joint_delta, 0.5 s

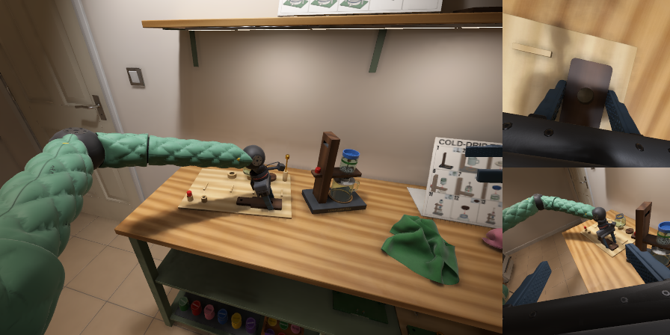R joints 33 51 -1 129 -68 69 -16, 600 -247 400, 23 93 -28, 96 -26 -7, 110. L joints 89 47 -103 99 -83 58 -30, 814 177 26, 7 -34 -94, -98 -19 0, 58. Torso joints 593. Camera 147 28 596, 81 28 -52, 32 -95 0

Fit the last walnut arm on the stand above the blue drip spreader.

R502500500500501500502500 L524503494508515509503490 T498
